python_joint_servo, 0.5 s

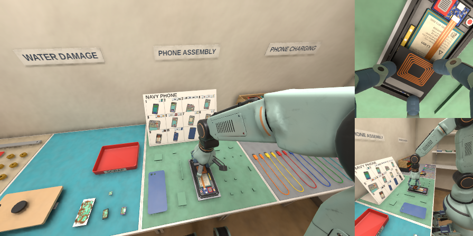R joints -6 0 127 -1 43 -83, 327 40 41, 0 1 -100, 0 100 1, 55, tips 0 -34 146, 32 17 147, -32 17 147. Torso joints 169. Base. Camera 64 196 576, 76 -12 -64, -16 -99 0
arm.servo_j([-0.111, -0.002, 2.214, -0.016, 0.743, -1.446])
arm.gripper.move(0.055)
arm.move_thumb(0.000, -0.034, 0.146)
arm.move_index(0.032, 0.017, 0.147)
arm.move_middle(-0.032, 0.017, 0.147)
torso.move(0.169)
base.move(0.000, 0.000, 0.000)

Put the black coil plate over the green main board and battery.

arm.servo_j([-0.110, -0.004, 2.221, -0.028, 0.739, -1.438])
arm.gripper.move(0.040)
arm.move_thumb(0.000, -0.031, 0.146)
arm.move_index(0.024, 0.014, 0.145)
arm.move_middle(-0.025, 0.014, 0.145)
